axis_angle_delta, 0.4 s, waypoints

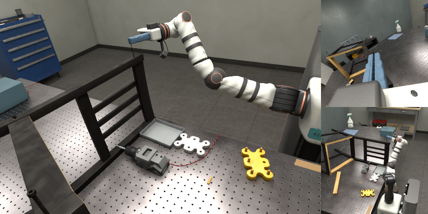R 249 -706 390, 90 -43 0, -42 -89 -15, 3. Camera 876 -182 627, -68 -47 -56, -51 86 -10

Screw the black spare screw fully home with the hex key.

position: 0.1 -0.2 -0.2; rotation: 0.54 0.79 -0.29 2.3; gripper: 0.0
